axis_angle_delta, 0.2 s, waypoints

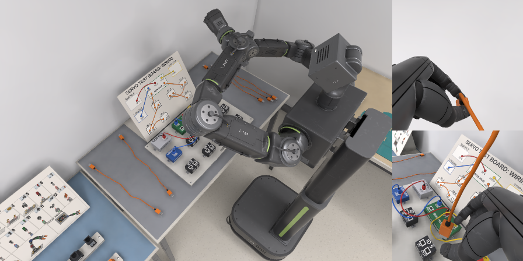R 497 -36 1076, -23 33 -92, 86 50 -4, 19, tips 12 17 105, 12 61 105, 6 36 63, -8 34 55, -18 33 50. L 553 -1 1422, 74 -43 -52, -57 0 -82, 2, tips 11 -28 104, 13 -47 106, 5 -37 53, -8 -36 47, -18 -35 43. Base. Camera -21 725 2067, 37 -40 -84, -75 -66 -2

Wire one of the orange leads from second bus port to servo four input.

right position: -0.5 0.8 0.0; rotation: 0.90 0.34 0.28 0.1; gripper: 1.9; thumb: 0.0 0.0 0.0; index: 0.0 0.0 0.0; middle: 0.0 0.0 -0.1; ring: 0.0 0.0 0.0; little: 0.0 0.0 0.0
left position: 0.0 0.0 0.0; gripper: 0.0; thumb: 0.4 -1.9 -0.7; index: 0.4 1.9 -0.8; middle: 0.0 0.0 0.1; ring: 0.0 0.0 0.0; little: 0.0 0.0 0.0
base: 0.0 0.0 0.0
